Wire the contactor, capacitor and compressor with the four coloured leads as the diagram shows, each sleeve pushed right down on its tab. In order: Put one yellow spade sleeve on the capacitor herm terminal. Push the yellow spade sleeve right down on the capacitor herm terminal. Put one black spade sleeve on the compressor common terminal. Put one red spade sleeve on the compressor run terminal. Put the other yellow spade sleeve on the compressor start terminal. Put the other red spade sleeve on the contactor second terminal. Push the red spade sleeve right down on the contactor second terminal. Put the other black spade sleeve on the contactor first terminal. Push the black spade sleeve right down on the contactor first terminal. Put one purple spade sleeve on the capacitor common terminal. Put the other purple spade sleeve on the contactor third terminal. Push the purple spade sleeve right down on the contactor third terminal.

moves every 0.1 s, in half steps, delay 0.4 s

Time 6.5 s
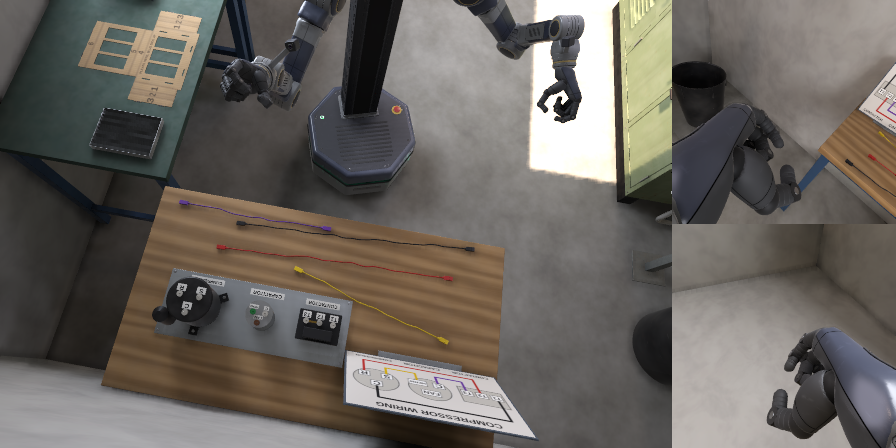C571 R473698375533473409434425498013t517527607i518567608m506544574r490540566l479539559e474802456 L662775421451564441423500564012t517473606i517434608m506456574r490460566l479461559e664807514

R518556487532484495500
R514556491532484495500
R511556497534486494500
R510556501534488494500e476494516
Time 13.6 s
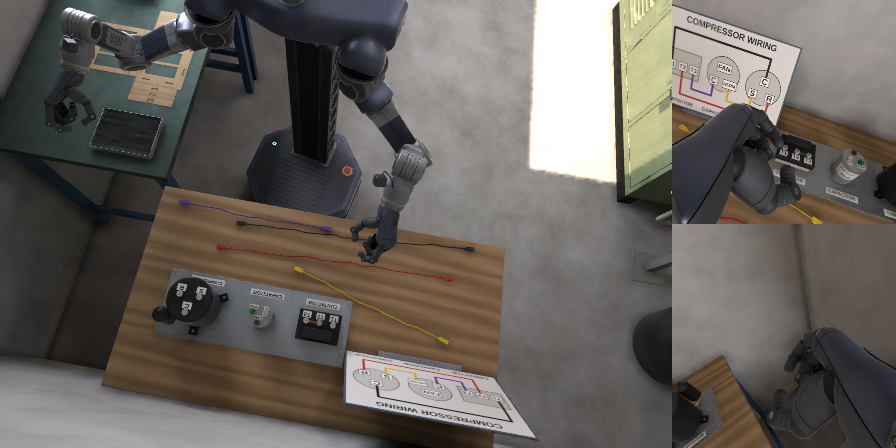C571 R358754391534564432411500455013t517527607i518567608m506544574r490540566l479539559e365790477 L526775325428564473465500594012t517473606i517434608m506456574r490460566l479461559e573807405

L466554495500522489500
L460564495500528486500
L457570495500530486500
L457574495498532484500e487512507
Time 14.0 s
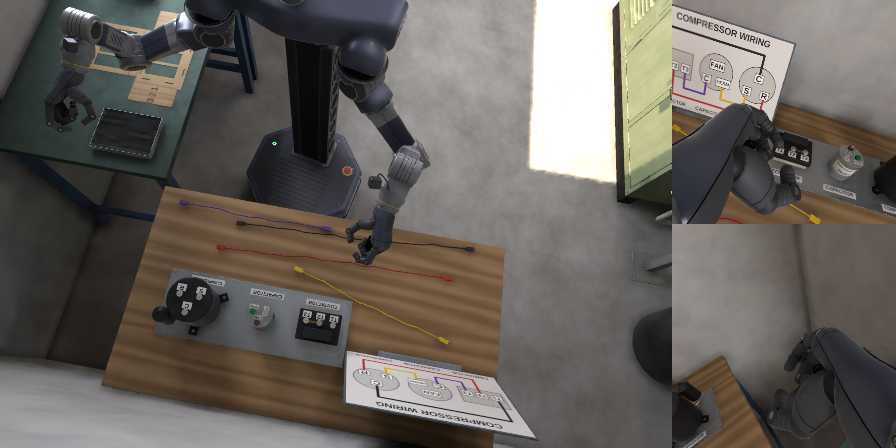C571 R358755391534564432411500455013t517527607i518567608m506544574r490540566l479539559e365790477 L521780324428566477471501596012t517473606i517434608m506456574r490460566l479461559e571809405

L457574495498532484500e492508503
L459574497498532484500e489506497
L459576497498532484500e487506493
L460576498500532486500e489502492
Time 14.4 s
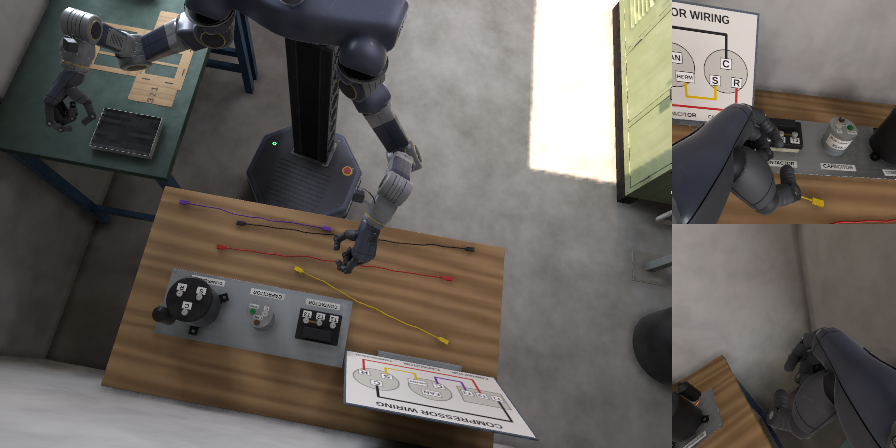C571 R358754391534564432411500455013t517527607i518567608m506544574r490540566l479539559e365790477 L512795324433574493494504600012t517473606i517434608m506456574r490460566l479461560e567813407

L460576501500532486500
L460574501498532484500
L463570501498528484500
L470562502498524487500
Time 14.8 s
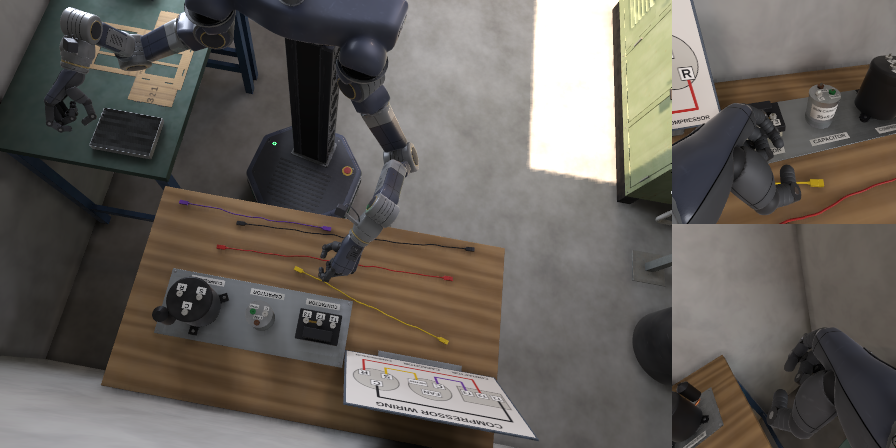C571 R358754391534564432411500455013t517527607i518567608m506544574r490540566l479539559e365790477 L503813323442581508519503598012t517473606i517434608m506456574r490460566l479461560e565814406

L477550503498520490500
L485536505500512494500
L490524504500506497500
L496516504
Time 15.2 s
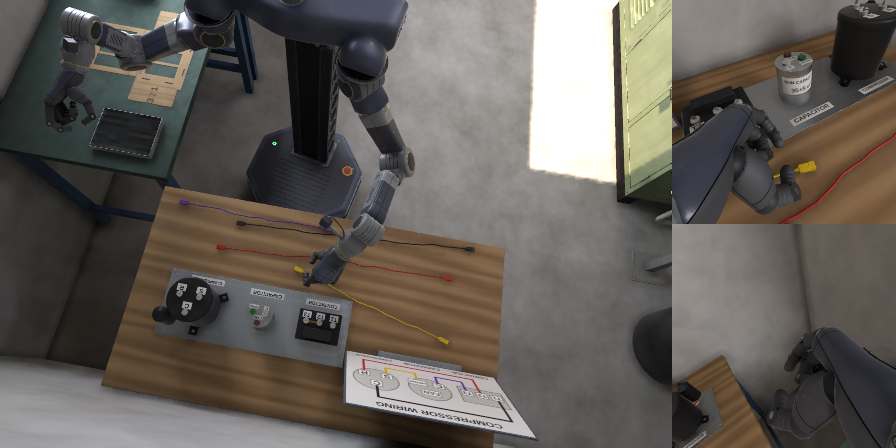C571 R358755391534564432410500455013t517527607i518567608m506544574r490540566l479539559e365790477 L495829324454587520541501591012t517473606i517434608m506456574r490460566l479461560e562814403

L499508504
hold
hold
hold
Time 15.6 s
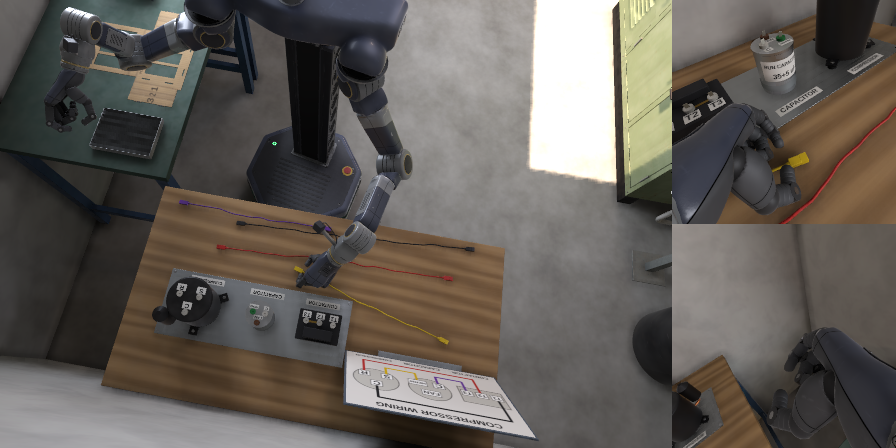C571 R358754391534564432411500455013t517527607i518567608m506544574r490540566l479539559e365790477 L492835325458588522547500589012t517473606i517434608m506456574r490460566l479461560e560814402

hold
L494504503500498500500
L489512503e499502501
L489522503499498501500e497504506
L494526503499496501500
L499522501
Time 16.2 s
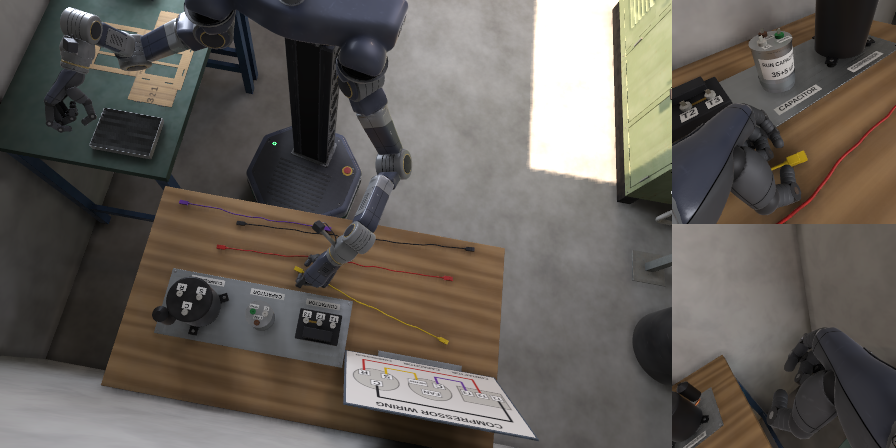C571 R358754391534564432411500455013t517527607i518567608m506544574r490540566l479539559e365790477 L492836325458588522546500589012t517473606i517434608m506456574r490460566l479461560e560815403

L501514501
L501506501
hold
Lt500500501
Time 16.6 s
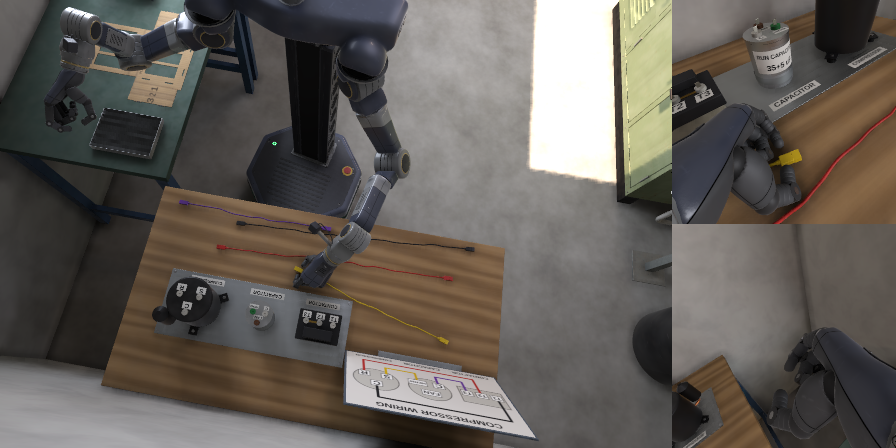C571 R358754391534564432411500455013t517527607i518567608m506544574r490540566l479539559e365790477 L490841325457588521544500590012t517473606i517434608m506456574r490460566l479461560e559816405

hold
Lt500496501i500504500
Li500505500
Lt499495500
Lt499497500i500505500
Li500505500
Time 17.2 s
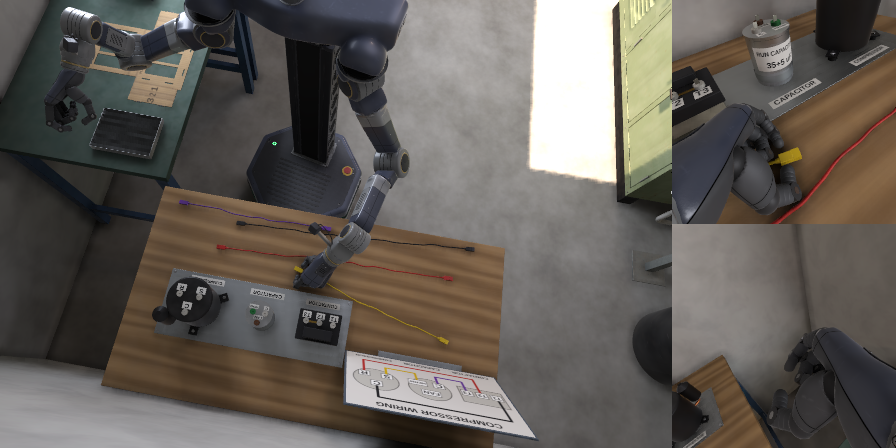C571 R358754391534564432411500455013t517527607i518567608m506544574r490540566l479539559e365790477 L490841325457588520544501590011t518472606i518434608m506456574r490460566l479461560e559817405

Lt499498500
Lt499497500i500505500
Li500505500
Lt499500500i500501500
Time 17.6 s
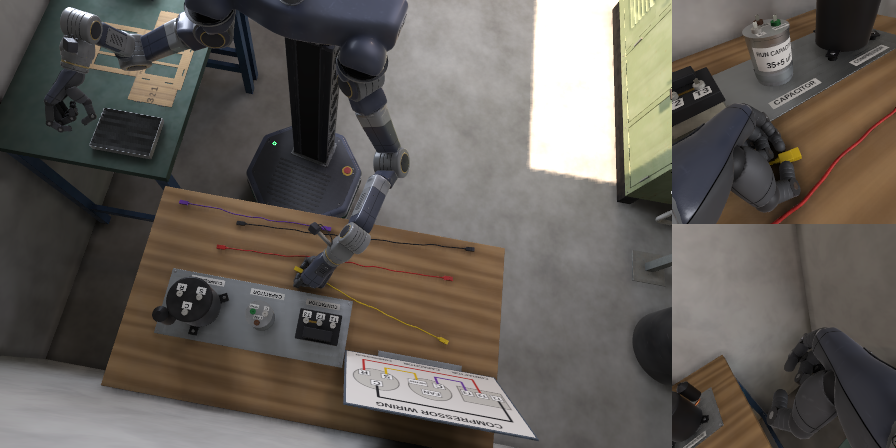C571 R358755391534564432411500455013t517527607i518567608m506544574r490540566l479539559e365790477 L490841325457588520544501590004t518468606i518440608m506456574r490460566l479461560e559817405

Lt500498498i501502498m500500498r500500498l500500498
Lt500497498i501503497m500500497r500500497l501500497
Lm500500497
Lt500496499i501505498m500500497r500500497l501499497
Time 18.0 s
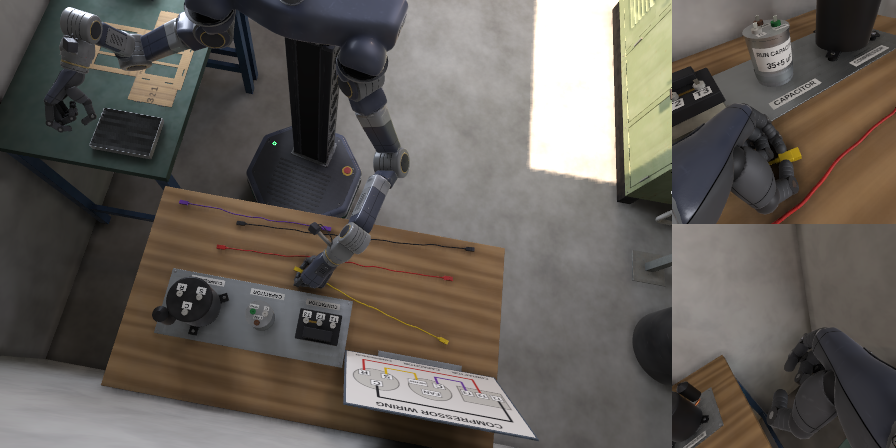C571 R358754391534564432411500455013t517527607i518567608m506544574r490540566l479539559e365790477 L490841325457588520544501590002t518467606i518443608m506456574r490460566l479461560e559817405

Lm500500497r500500497
hold
Lt500494498i501507497m500500497r500500497l500500498
L500490503t501487494i502513493m500500497r500499498
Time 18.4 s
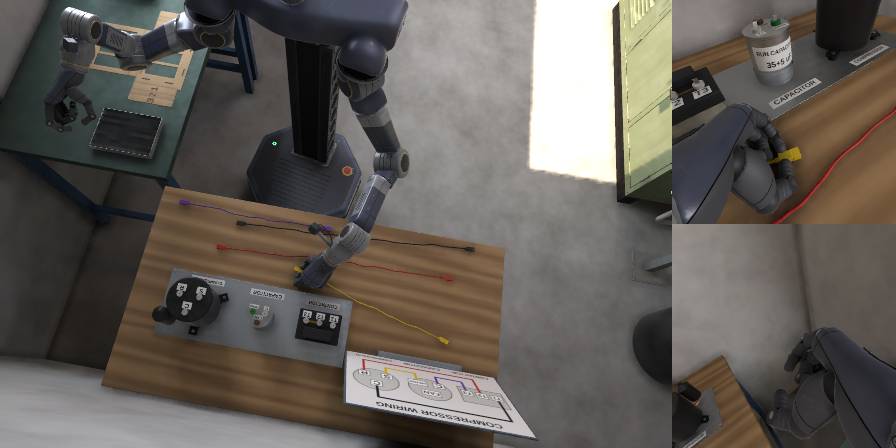C571 R358754391534564432411500455013t517527607i518567608m506544574r490540566l479539559e365790477 L490842325457588520544501590001t518466605i519442607m506456571r490460563l479460556e559817405

L500476503t502480488i503519487m500500497r500499498l500499498
L501460501i504519487m500500497r500499498l500499498
L501450501499502499500t502483491i504516490m500500497r500499498
L496450507490508493500t501488494i502512493m500500497r500499497l500499498
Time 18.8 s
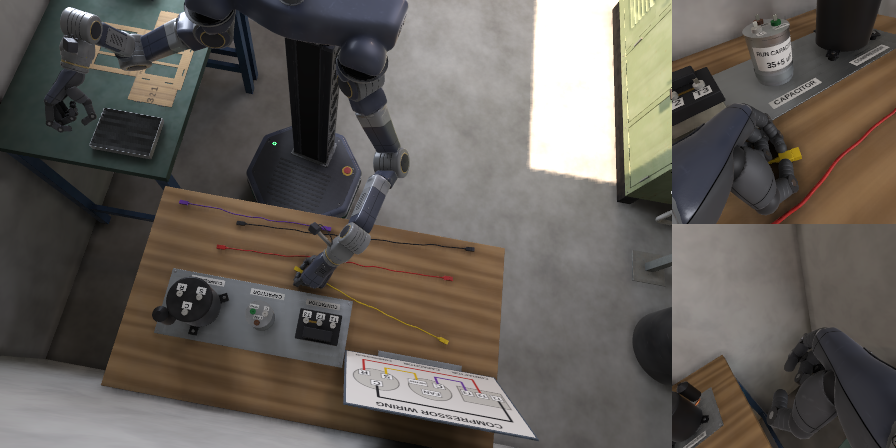C571 R358754391534564432411500455013t517527607i518567608m506544574r490540566l479539559e365790477 L490841325457588521544500590001t518466606i519443608m506456567r490460559l479460554e559816405

L490454510480514489500t501489495m500499498
L479458516474518486500i502511493r499499499
L469458520471518486500r499498500
L462458525471518486500e505490486
